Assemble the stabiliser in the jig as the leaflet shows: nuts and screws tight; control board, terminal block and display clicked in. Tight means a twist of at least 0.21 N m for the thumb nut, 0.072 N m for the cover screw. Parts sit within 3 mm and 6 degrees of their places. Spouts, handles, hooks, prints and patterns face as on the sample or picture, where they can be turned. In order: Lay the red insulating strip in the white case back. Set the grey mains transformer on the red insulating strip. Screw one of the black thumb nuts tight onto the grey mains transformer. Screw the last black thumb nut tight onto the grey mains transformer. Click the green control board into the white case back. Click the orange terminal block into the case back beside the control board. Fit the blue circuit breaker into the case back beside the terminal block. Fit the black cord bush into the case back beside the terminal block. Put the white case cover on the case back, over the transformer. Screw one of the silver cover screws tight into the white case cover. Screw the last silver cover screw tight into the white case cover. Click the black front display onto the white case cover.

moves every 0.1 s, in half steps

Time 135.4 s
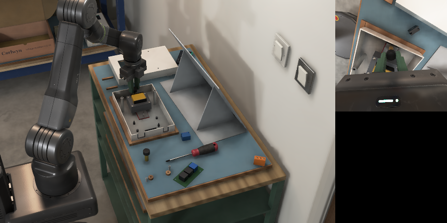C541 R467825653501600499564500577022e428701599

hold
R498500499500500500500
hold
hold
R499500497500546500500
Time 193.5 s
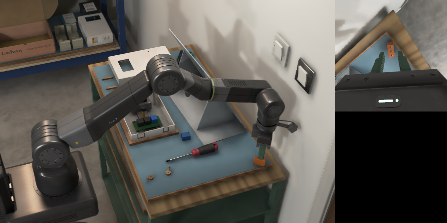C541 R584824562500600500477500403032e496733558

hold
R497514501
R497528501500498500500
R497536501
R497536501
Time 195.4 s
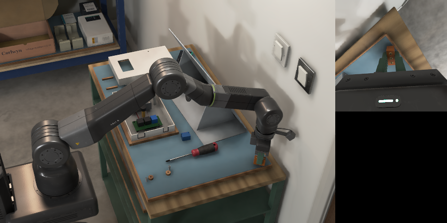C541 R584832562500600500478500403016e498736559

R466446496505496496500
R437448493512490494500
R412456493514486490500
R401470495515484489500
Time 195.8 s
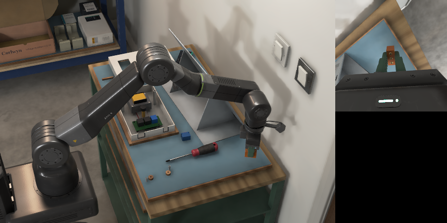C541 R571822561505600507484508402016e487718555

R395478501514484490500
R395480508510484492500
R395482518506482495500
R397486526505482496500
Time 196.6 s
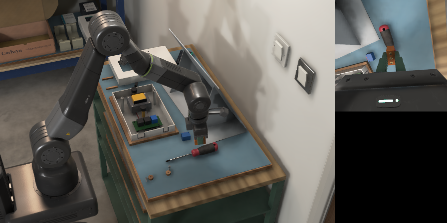C541 R527816572509598516511515402016e455693555

R409498558491486503500
R410500560489486505500
R412500561489486505500
R414500562489486505500
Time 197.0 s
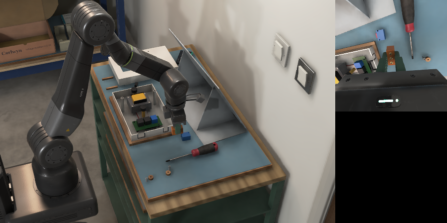C541 R507816586505599509521507403016e444689562

R414500562491486506500
R416504561491486506500
R426514554492488504500
R442526542494490505500
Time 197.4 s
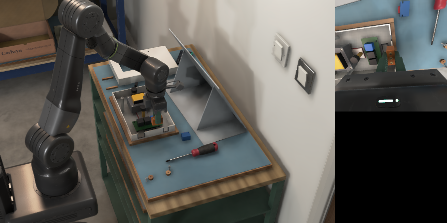C541 R489818599502600501531501405016e436688569

R467544523
R491556506
R501544498500500500500
R501524498
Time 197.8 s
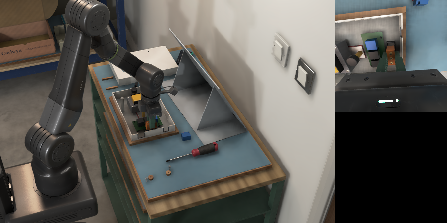C541 R485828602500600500533500406016e440692577

R498510499
hold
R499500497
hold
hold
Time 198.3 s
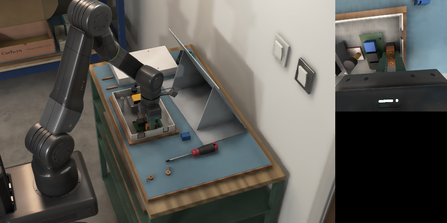C541 R485830602500600500533500406016e441693578

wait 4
R499500497
hold
hold
hold
R498502499
R498508499
R499510497
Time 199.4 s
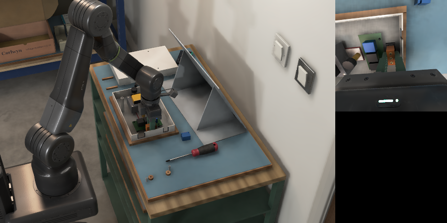C541 R485831602500600500533500406016e442694578

R501510498501500498500
R500508500
R498508499
hold
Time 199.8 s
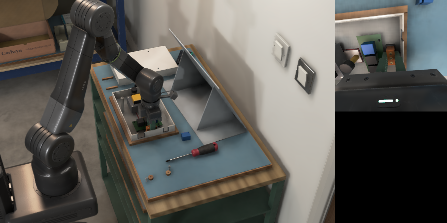C541 R485833602500600500533500406016e443695580

R498502499
hold
hold
R498508499
R499516497
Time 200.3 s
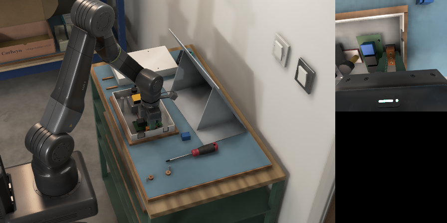C541 R485833602501600500533500406016e443695580

R498522499
R498528499
hold
hold
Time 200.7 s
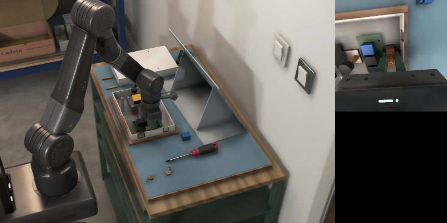C541 R485833602500600500533500406016e444695580

R498520499
R498510499
R498502499
R498496499
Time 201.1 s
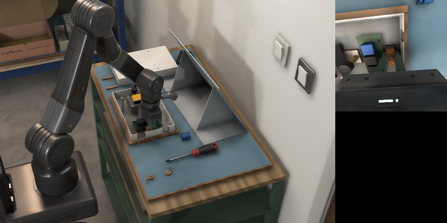C541 R485833602500600500533500406016e443695580

R498494499
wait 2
R498496499
R498498499500500500510
hold
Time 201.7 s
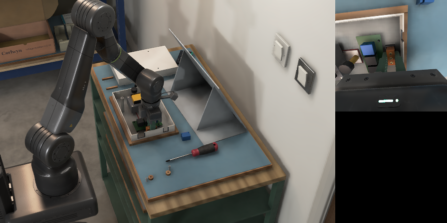C541 R485833602500600500533500406018e443695580

hold
hold
R499498497
R499482497
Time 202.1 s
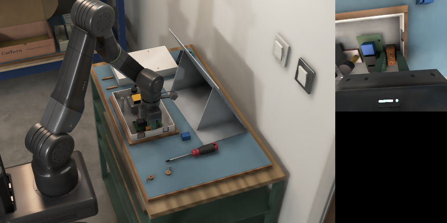C541 R485833602500600500533500406026e443695580

R499460497
R504436498
R515424496500500500516
R547442489500504500500
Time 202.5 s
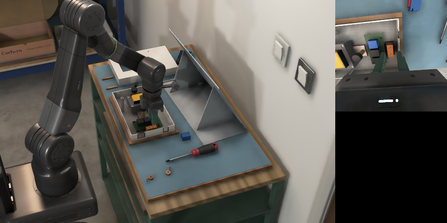C541 R488819601500600500533500405026e437689572

R579470481500508500500
R594490480500508500500
R595498478500508500500
R590506479500506500500
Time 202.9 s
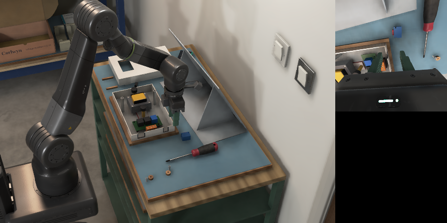C541 R506817598500600500527501404042e446692570

R580514482498506499500
R548530490
R518544495501502498500
R501536498
